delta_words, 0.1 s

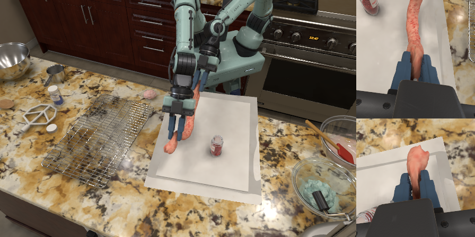R -12 640 514, -13 79 -60, -97 1 22, 17. L 71 640 747, -27 72 -64, -92 0 39, 18. Camera 776, 0 74 68, 100 1 0

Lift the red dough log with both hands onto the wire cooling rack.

R left 55 up 22 away 14 tipnear 1 cw 6 tipleft 1 close 1 L left 37 up 21 away 1 tipnear 2 cw 5 tipleft 1 close 3
